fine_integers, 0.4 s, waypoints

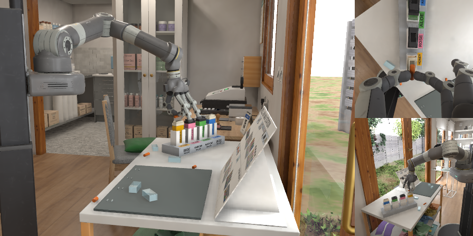R 581 -21 176, 12 -1 -99, 37 -93 5, 5, tips 0 -19 158, 30 100 174, 0 9 160, -30 100 173. Base. Camera -69 -1455 438, 41 90 -17, 91 -41 1
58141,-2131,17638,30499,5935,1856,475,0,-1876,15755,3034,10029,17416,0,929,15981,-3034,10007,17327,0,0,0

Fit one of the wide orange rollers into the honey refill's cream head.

58798,-1650,17418,30485,5952,1909,0,0,-1565,15594,3034,10076,17346,0,537,15728,-3034,9973,17343,0,0,-3
